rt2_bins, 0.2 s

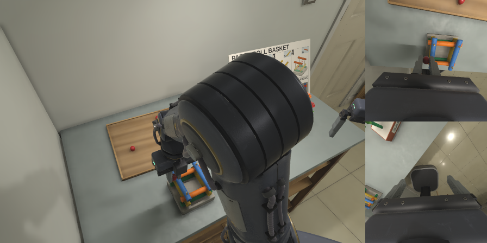R 441 -58 1049, 0 0 -100, 0 -100 0, 110. L 210 424 957, 0 1 -100, 69 -73 -1, 17. Base. Camera -128 320 1557, 67 17 -72, 28 -96 4

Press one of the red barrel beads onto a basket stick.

0 128 128 128 128 128 128 0 118 104 131 128 128 128 255 128 128 128
